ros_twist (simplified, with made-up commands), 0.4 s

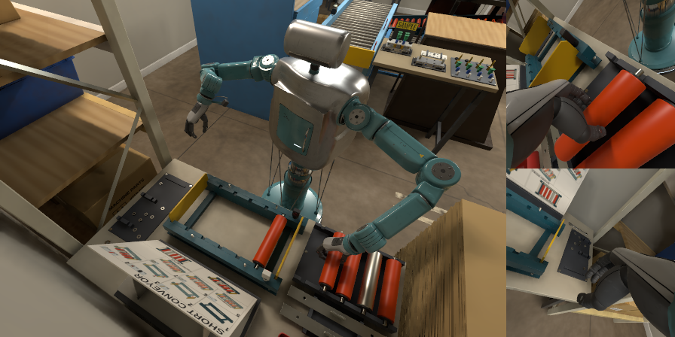R 479 -242 235, -1 -1 -100, 100 -1 -1, 34, tips 15 23 124, 21 71 125, 4 72 125. L 382 473 54, 0 28 -96, -35 90 26, 43, tips 16 -19 124, 20 -77 125, 4 -77 125. Base. Camera 831 527 941, -43 -49 -76, -76 65 1

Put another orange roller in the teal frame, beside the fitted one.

right_twist: {linear: {x: 0.000, y: 0.000, z: 0.000}, angular: {x: 0.00, y: 0.00, z: 0.00}}
right_gripper: {position: 0.034}
right_thumb: {thumb_x: 0.000, thumb_y: 0.000, thumb_z: 0.000}
right_index: {index_x: 0.000, index_y: 0.000, index_z: 0.000}
right_middle: {middle_x: 0.000, middle_y: 0.000, middle_z: 0.000}
left_twist: {linear: {x: 0.055, y: -0.091, z: 0.139}, angular: {x: -0.10, y: -0.02, z: 0.00}}
left_gripper: {position: 0.028}
left_thumb: {thumb_x: 0.000, thumb_y: 0.000, thumb_z: 0.000}
left_index: {index_x: 0.000, index_y: 0.000, index_z: 0.000}
left_middle: {middle_x: 0.000, middle_y: 0.000, middle_z: 0.000}
cmd_vel: {linear: {x: 0.000, y: 0.000}, angular: {z: 0.000}}
